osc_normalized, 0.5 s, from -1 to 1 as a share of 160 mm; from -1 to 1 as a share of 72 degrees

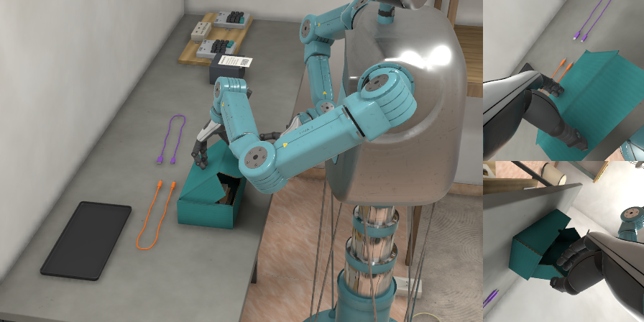R 343 -151 941, 98 -7 -21, 7 100 -2, 26, tips 15 27 124, 21 67 125, 4 67 125. L 424 4 979, -35 8 -94, -91 21 35, 96, tips 15 8 124, 21 -103 125, 5 -103 125. Base. Camera 235 1611 2026, 7 -84 -54, -100 -9 1

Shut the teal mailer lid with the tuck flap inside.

[-0.006, -0.347, -0.030, -0.140, -0.012, 0.026, 0.47, 0.000, 0.000, 0.000, 0.000, 0.000, 0.000, 0.000, 0.000, 0.000, 0.003, 0.013, -0.039, -0.021, -0.085, 0.000, -0.46, 0.001, -0.072, 0.005, 0.000, 0.066, -0.003, 0.000, 0.092, 0.005, 0.000, 0.000, 0.000]
